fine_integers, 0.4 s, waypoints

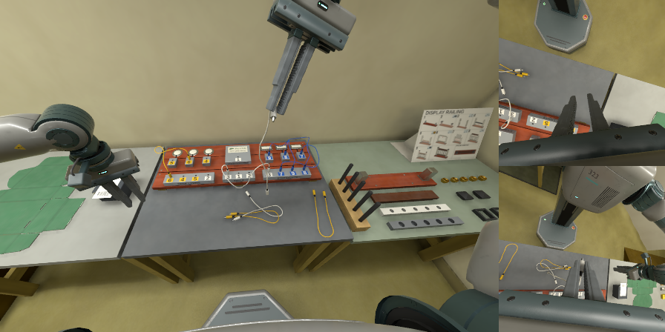R 438 -82 527, -34 36 -87, 2 93 38, 10. L 435 321 242, 0 0 -100, -42 91 0, 26. Base. Camera 135 -5 682, 68 -5 -73, -8 -100 0
43758,-8194,52671,719,-27429,-5423,1004,43470,32101,24163,-6741,30646,-19,2557,0,0,0

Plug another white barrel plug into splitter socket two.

41943,-12881,46792,958,-29179,-5468,0,43419,32056,24200,-6740,30644,-18,2556,0,-13,1
